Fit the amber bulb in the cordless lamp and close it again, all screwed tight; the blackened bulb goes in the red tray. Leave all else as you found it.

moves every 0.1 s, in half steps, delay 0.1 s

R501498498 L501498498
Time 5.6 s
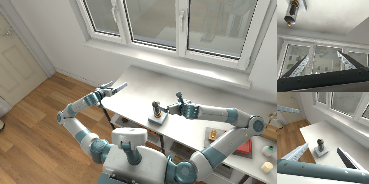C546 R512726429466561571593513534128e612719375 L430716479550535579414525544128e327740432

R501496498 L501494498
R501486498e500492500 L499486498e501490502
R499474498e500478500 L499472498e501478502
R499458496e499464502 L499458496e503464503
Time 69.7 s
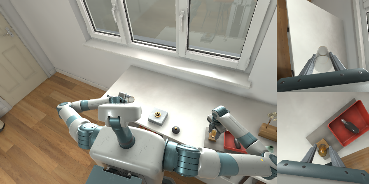C546 R584800406500600500541500409053e616734327 L432782494520574564537434565058e335722433

R499500498500500500473
R499498498
hold
hold
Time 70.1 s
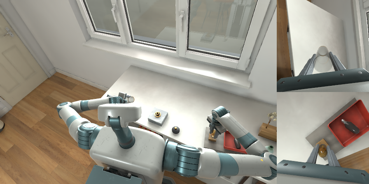C546 R585800406500600500541500409031e616734327 L432782494520574564537434565058e335722433

hold
R499498498500500500493
R499498498500500500504
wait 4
R499490498
R499478498
R498456501
R494438502500498500500
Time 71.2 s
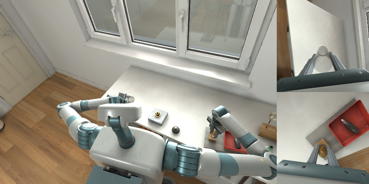C546 R584798406500600500541500409031e617733327 L432782494520574564537434565058e335722433

R480426510500490500500
R460422520500480500500
R432428538500466500500e491498584
R409436553500454500500e489484609
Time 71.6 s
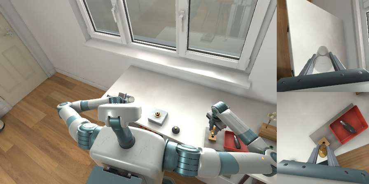C546 R581787408500600500546500411031e617731334 L432782494520574564537434565058e336722433

R389444565500444500500e486468633
R378450570500438500500e481450647
R371456572500434500500e470448652
R369462574500432500500e460446653
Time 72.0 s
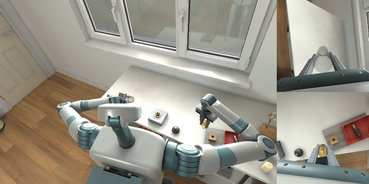C546 R566780417500600500568500426031e615728349 L432782494520574564537434565058e336722433

R367470575501430502500e445462649
R367480575501430502500e428480643
R364488576501428502500e423474638
R364494578500426500500e415470634
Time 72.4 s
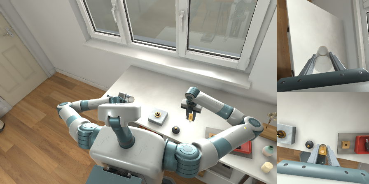C546 R546775429500600500590500457031e608721373 L432782494520574564537434565058e336722433

R364496578500426500500
R364496578501426502500
R364496576502426501500
R364498576502426501500
